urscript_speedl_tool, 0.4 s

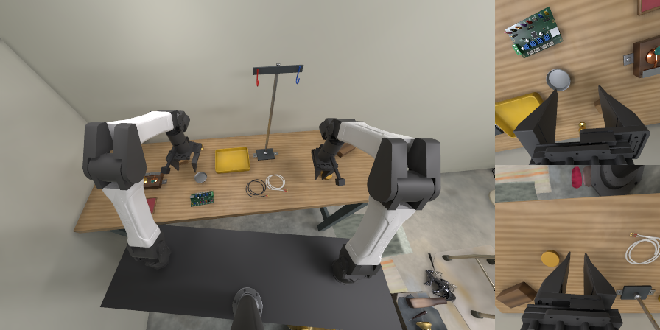R 309 615 351, 2 100 1, -100 2 4, 25. L -270 615 392, 0 100 -1, -100 0 9, 75. Camera 1494, 0 83 56, 100 0 0

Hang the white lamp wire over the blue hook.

speedl(in_tool([-0.034, 0.205, 0.030, -0.02, -0.01, 0.02]), a=5) # right
rq_move(168) # right
speedl(in_tool([0.000, 0.000, 0.000, 0.00, 0.00, 0.00]), a=5) # left
rq_move(0) # left
